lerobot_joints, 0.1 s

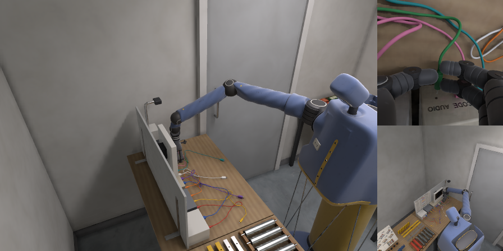R joints 94 51 -120 67 -59 26 5, 870 -548 39, 2 27 -96, -28 93 25, 2, tips 0 -15 158, 15 8 159, -15 10 160. Torso joints 742. Base. Camera 1004 971 1389, -12 -82 -56, -99 17 -3
{"j1.pos": 93.8, "j2.pos": 50.9, "j3.pos": -119.8, "j4.pos": 67.1, "j5.pos": -58.9, "j6.pos": 26.2, "j7.pos": 4.5, "grip.pos": 1, "thumb_x.pos": 0.0, "thumb_y.pos": -14.6, "thumb_z.pos": 158.0, "index_x.pos": 15.2, "index_y.pos": 8.4, "index_z.pos": 159.4, "middle_x.pos": -15.2, "middle_y.pos": 10.5, "middle_z.pos": 159.8, "t1.pos": 741.8, "forward.pos": 0.0, "left.pos": 0.0, "turn_left.pos": 0.0}

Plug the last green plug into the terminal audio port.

{"j1.pos": 94.0, "j2.pos": 50.7, "j3.pos": -119.7, "j4.pos": 67.7, "j5.pos": -58.5, "j6.pos": 24.5, "j7.pos": 5.1, "grip.pos": 0, "thumb_x.pos": 0.0, "thumb_y.pos": 1.5, "thumb_z.pos": 147.6, "index_x.pos": 15.2, "index_y.pos": -4.4, "index_z.pos": 152.0, "middle_x.pos": -15.2, "middle_y.pos": -4.2, "middle_z.pos": 151.5, "t1.pos": 741.8, "forward.pos": 0.0, "left.pos": 0.0, "turn_left.pos": 0.0}
